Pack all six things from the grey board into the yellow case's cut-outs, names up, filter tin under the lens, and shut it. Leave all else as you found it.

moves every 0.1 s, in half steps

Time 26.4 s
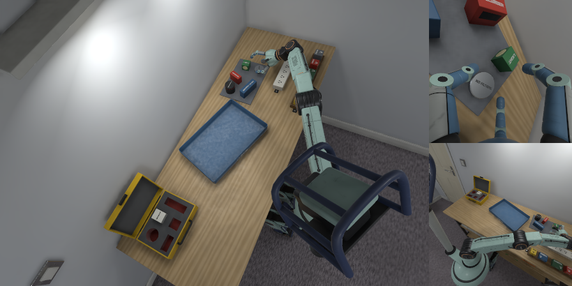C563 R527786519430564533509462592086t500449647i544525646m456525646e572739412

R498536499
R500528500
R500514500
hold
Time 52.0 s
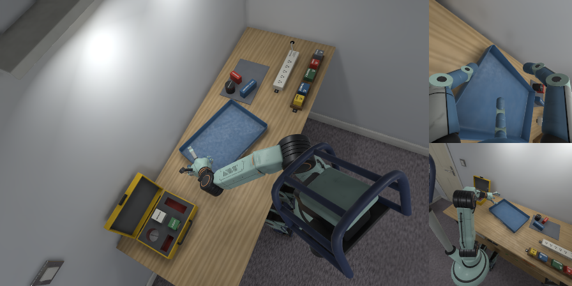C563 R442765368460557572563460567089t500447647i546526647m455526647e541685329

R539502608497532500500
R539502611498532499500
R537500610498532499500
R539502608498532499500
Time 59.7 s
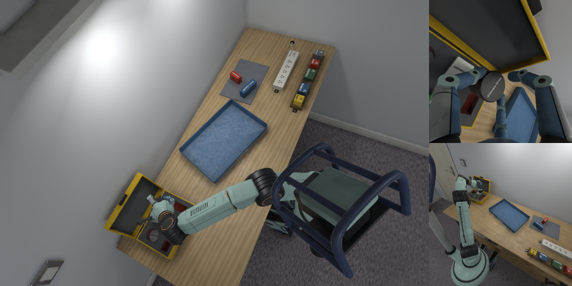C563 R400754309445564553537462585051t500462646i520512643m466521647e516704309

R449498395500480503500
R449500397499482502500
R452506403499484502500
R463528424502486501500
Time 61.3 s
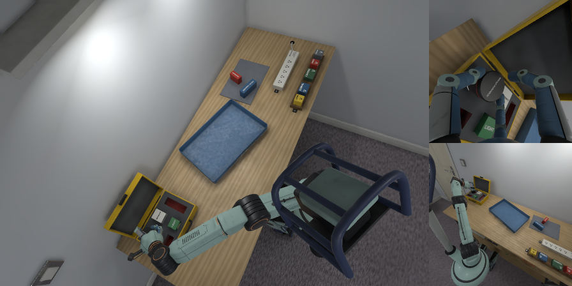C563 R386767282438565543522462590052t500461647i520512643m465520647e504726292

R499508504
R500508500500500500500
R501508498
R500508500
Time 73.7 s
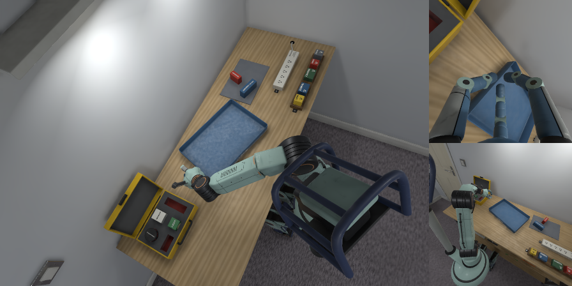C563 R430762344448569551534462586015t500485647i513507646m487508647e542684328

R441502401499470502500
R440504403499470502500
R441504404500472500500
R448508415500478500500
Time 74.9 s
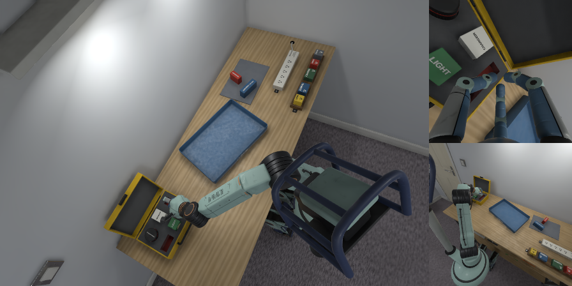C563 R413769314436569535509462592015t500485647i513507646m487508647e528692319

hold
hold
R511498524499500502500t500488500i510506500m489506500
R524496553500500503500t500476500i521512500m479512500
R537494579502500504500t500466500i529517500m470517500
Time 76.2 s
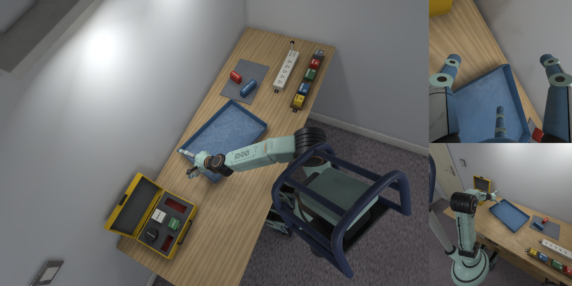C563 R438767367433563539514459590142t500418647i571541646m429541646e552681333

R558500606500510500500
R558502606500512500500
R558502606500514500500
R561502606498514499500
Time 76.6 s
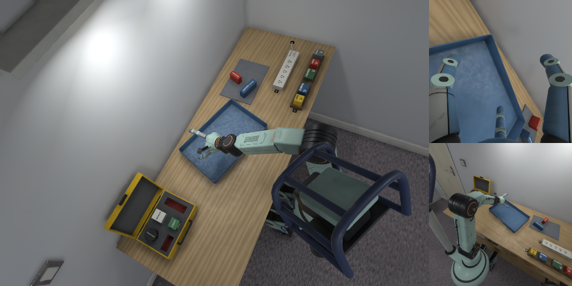C563 R451767390436563544521459589142t500418647i571541646m429541646e557679335

R561502606497514500500
R560500604499516502500
R561500606499516502500
R561498603499514502500
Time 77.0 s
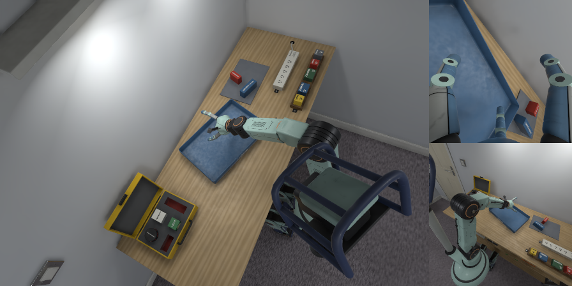C563 R464767414440564549530462587142t500418647i571541646m429541646e558680337

R561496603500514503500
R561492603500514503500
R559492602500512503500
R561492603501512506500
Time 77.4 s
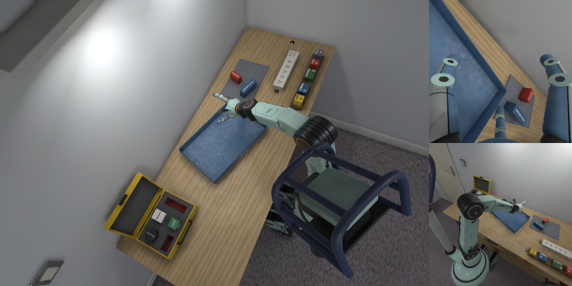C563 R478766437444563554539463584142t500418647i571541646m429541646e556681343

R561496603501512506500
R562498601499510504500
R563500600500508503500
R563506600
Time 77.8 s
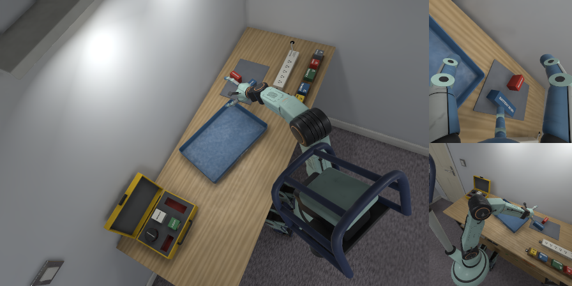C563 R492765459445561557546465582142t500418647i571541646m429541646e555685354

R560514597501500498500
R555522588501496496500
R548526572501494493500
R535526552502494491500
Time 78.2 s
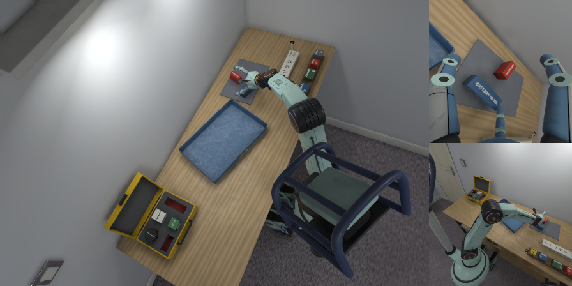C563 R504770479446563555543464583142t500418647i571541646m429541646e555691368

R525522536502494494500
R513512518501496496500
R503504505
hold
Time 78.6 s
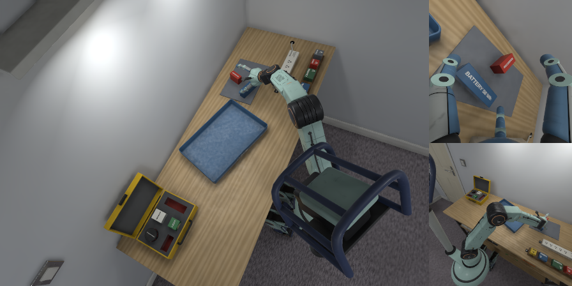C563 R507773483446565554539462584142t500418647i571541646m429541646e556694373

hold
hold
hold
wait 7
R500518503
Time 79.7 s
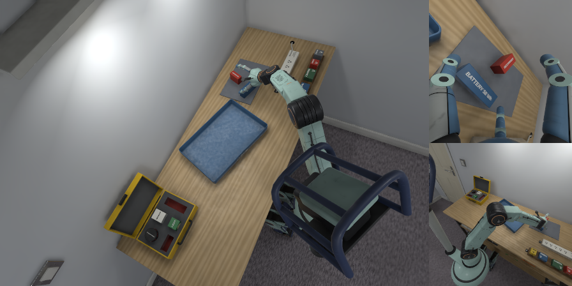C563 R507773483446565554539462584142t500418647i571541646m429541646e556694373

R500536503502500501500
R500538503
R500528500
R500516500
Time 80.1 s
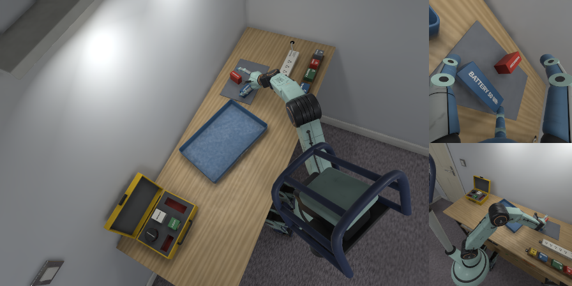C563 R507780484446564555539461584142t500418647i571541646m429541646e555696376

hold
hold
hold
R500498500t500512500i489494500m511494500
hold
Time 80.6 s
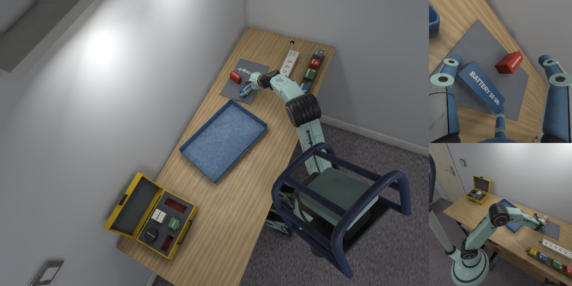C563 R507781484446564555539461584135t500424648i565538647m434538647e555697376

R500498500t500510499i490494500m510494500
Rt500507499i490494499m509495499
Rt500497501i498499501m503498501
Rt500501502i494497502m507495502
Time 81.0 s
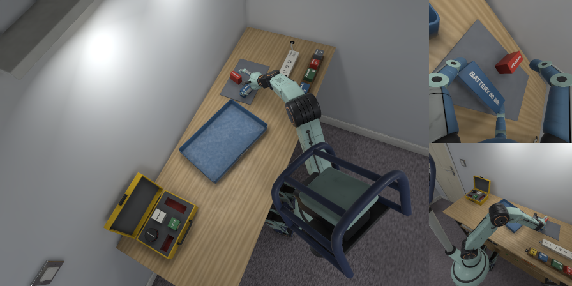C563 R507781484446564555539461584123t500427647i556532647m440535646e555697376

Rt500506503i491495502m512492503
Rt500510502i489494501
Rt500511502i490494501m513491502
R500498500t500512502i492495501m514488502
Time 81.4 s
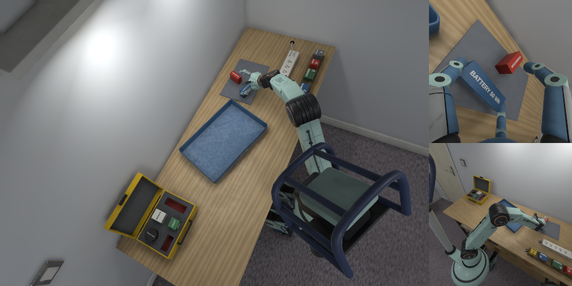C563 R507781484446564555539462584112t500429648i546526649m443536647e555697376

R500494500t500516501i489493498m519484500
R500490500t500519500i490494498m519482499
R501484498
R501476498t500517501m516479500
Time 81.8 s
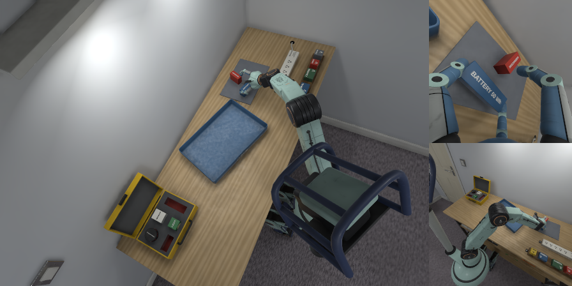C563 R507778484446564555539461584102t500431647i535520647m444538646e555696376

R500468500t500514501i502501500m514479500
R500466500t501510502i507504501m510482501
R501470498t501507501i510506501m506485501
R501478498t501506501i511506500m506488501
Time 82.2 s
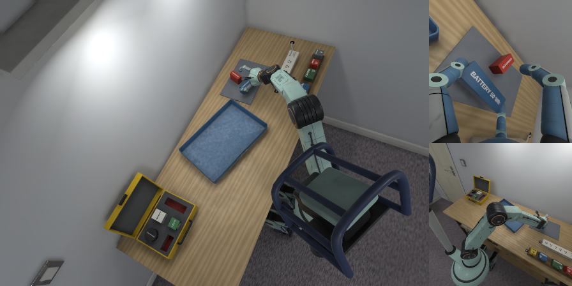C563 R507772484446564555539461583110t500429646i542524648m441536646e556694373

R500486500t501505501i509505500m506491501
R500492500t501508501i504503499m509490501
Rt501512502i496498500m515487502
Rt501518502i487493499m522483501
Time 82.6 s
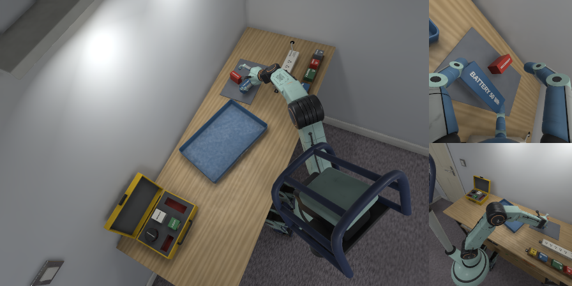C563 R507771484446564555539461584112t500430646i546526647m441535646e556694373

Rm522482501
R498494499
R498470496498498499500m519479501
R496446489498494499500t501514501i501501500m516480500
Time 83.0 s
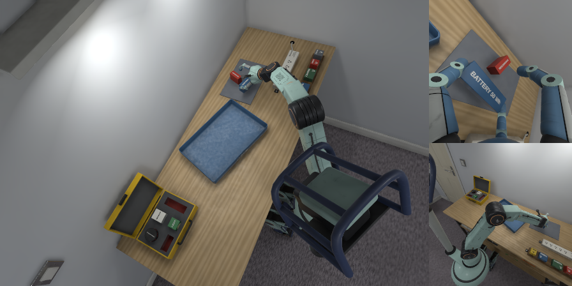C563 R507766483446564554538462584103t500430646i536521647m443537646e556693372

R480442461500488500500t501511502i506503501m511483501
R460450429500482500500t501508501i509505501m507486501
R447470406500478497500t501506501i510506500m506488501
R445490396500474497500t501506501i509505500m506491501
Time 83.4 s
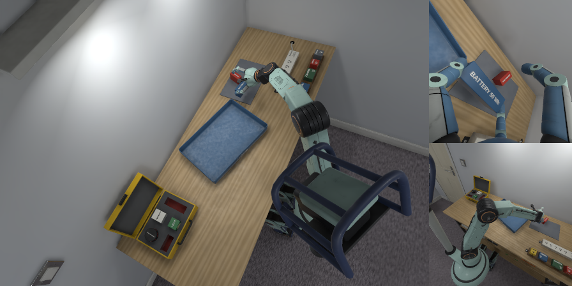C563 R497758467439565546525461588112t500429646i544526647m440535646e557687361

R442498394498470499500t501507501i504503500m509490501
R442500394498468499500t501513502i496498500m515487501
R442500394500466497500t501518502i488493499m522483501
R440498393498464496500t501518502i488493499
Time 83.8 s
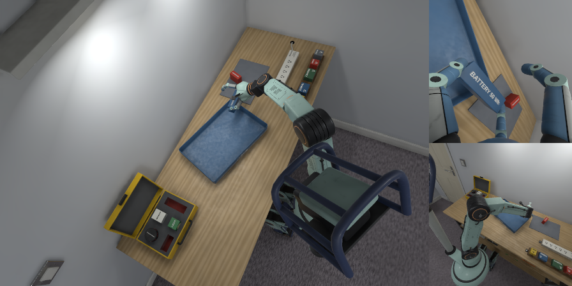C563 R484758443431566531503460592107t500430646i540524647m442536646e557683351

R442498394497464497500t501517502m521481501
R442500394498464499500t501516502i497498500m518480501
R440500396500462497500t501513502i503501501m514481501
R439500394498460496500t501510502i508504501m509484501
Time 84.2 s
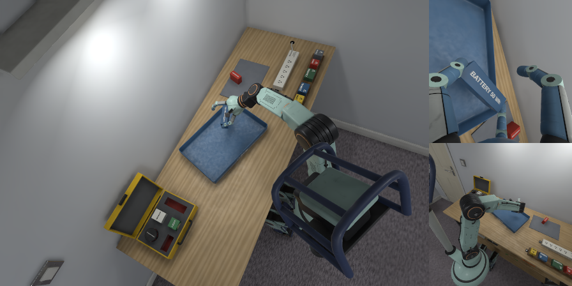C563 R471758419427567511477461589104t500429646i537521647m443536646e557681344

R442498397498460496500t501508501i510506501m506487501
R442498394500458497500t501507501i510506500m505490501
R440498396498460499500t501506501i508505500m506492501
R439498397497460497500t501510502i501500500m512488502
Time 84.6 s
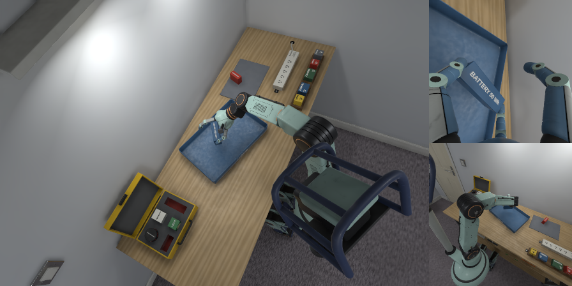C563 R458758395428569489451462578115t500429646i548528648m440535646e556681342

R439500397498460496500t501515502i492495499m519485501
R439500394500460497500t501518502i487493499m522482501
R440498396500460497500t501518502i489494499
R439498397498460499500m519480501
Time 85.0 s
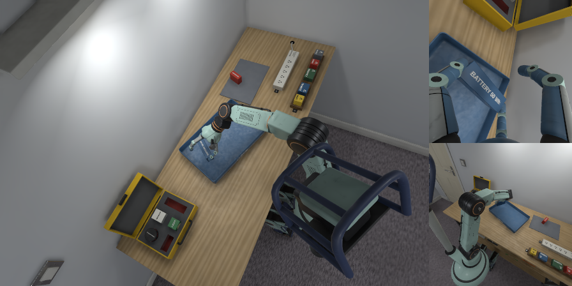C563 R445758371437571469429463560104t500430647i536521647m443537646e551683342

R438500396498462499500t501516501i499499500m517480500
R439500394500464497500t501513502i504502501m513481501
R437498393500464497500t501509501i508505501m509484501
R437498393498466499500t501507501i510506500m506487501
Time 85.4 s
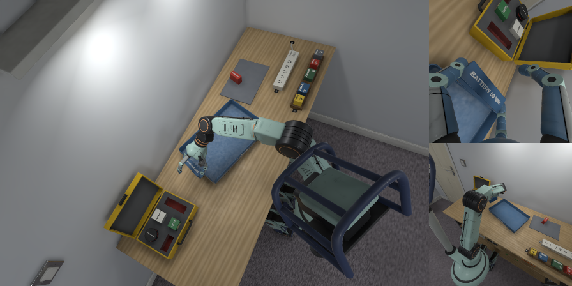C563 R432759347449572453415465539108t500429646i540523648m442536646e541687343

R436500395498468499500t501506501i510506500m506490501
R439500397498468499500t501506501i508504500m506492501
R439500394498470499500t501510502i501500500m512489502
R439500394498474499500t501515502i491495499m518485501
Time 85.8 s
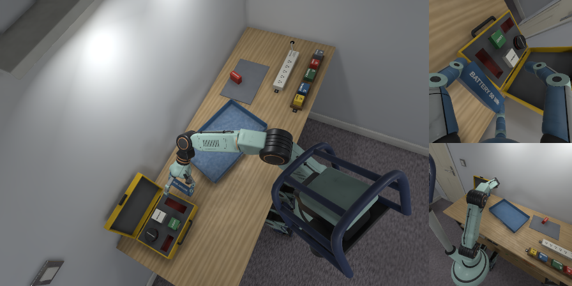C563 R419759323463573442407467518114t500429646i548527648m440535646e527695341

R447504406500478500500t501518502i487493499m522483501
R455510422500482500500m521482501
R472524452500490500500m520480501
R488534477499494502500t501516501i498499500m517479500
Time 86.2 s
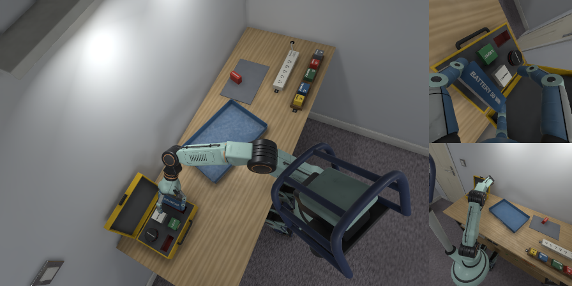C563 R411763309470573439406467508103t500430646i536521647m444537646e516704336

R498522496t501513502i503502501m513481501
Rt501510501i508504501m508484501
R502500501t501507501i510506500m506487501
Rt501506501i510506500m506490501
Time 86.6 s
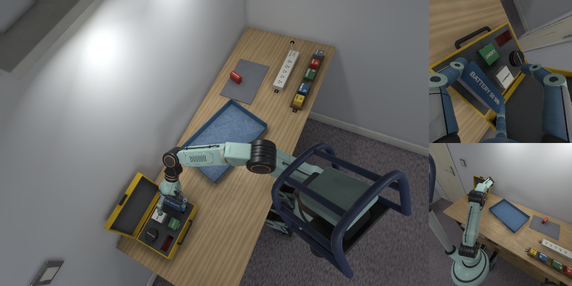C563 R411765309470572438406467507111t500429646i543525647m441535646e515705337

Rt501505501i508505500m506492501
Rt501509502i501500500m511489502
Rt501515502i492495500m517485501
R500498500501500498500t501518502i487492499m522483501
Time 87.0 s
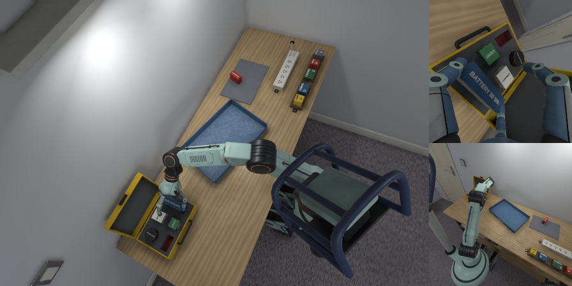C563 R411765309470572438406467507110t500430646i544525647m441535646e515705337

Rt501518502
Rt501517502m520481501
R502498501499500502500t501515502i499499500m517480501
R503500505491502508500t501513502i503502501m512481501
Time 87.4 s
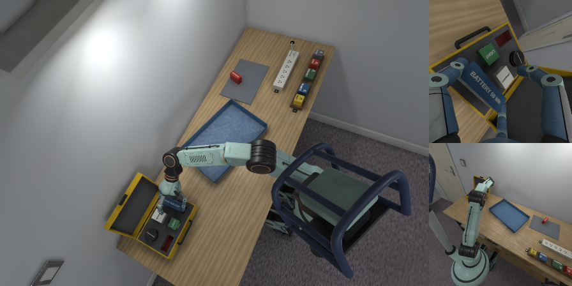C563 R411765309469571437406466508103t500430647i536521647m444537646e515705337

R504502508486504514500t501510501i508505501m508484501
R504502508488504511500t501508501i510506500m506487501
R503504503t501506501i510506500m506490501
R500510500t501506501i507504500m507492501
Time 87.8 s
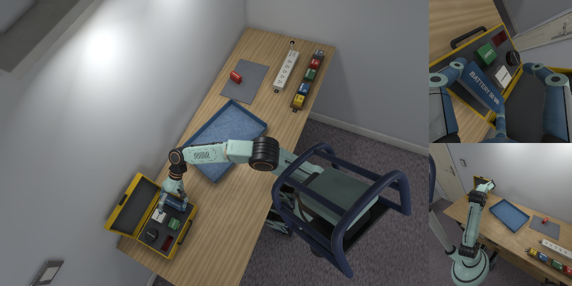C563 R411766310463565433409461512114t500429646i546527647m440535646e517703338

R500510500t501510502i499500500m512489502
R500510500t501516502i491495500m519485502
R502510501t501518502i487493499m522483501
R502510501i490494499
